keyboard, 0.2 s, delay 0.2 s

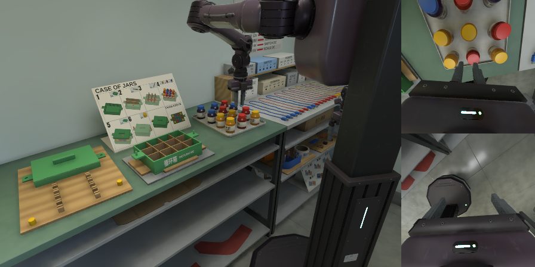R 640 545 1052, 0 100 0, 99 0 15, 110. L 176 412 1188, -1 100 0, 95 1 33, 22. Base. Camera 1349, -2 43 90, 100 4 0

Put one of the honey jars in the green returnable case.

-
